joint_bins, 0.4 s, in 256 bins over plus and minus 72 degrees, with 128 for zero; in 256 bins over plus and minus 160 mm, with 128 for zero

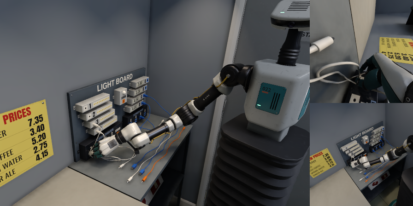R joints 2 36 70 0 -19 -19, 480 -605 43, 29 -72 -64, 94 33 5, 9, tips 15 30 125, 16 64 125, 7 44 75, -10 40 66, -21 39 60. Torso joints 457. Base. Camera 900 193 701, -66 -65 -38, -71 70 6

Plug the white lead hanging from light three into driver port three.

129 128 127 130 129 126 11 128 132 128 128 125 128 128 128 128 128 128 128 128 128 128 128 128 128 128
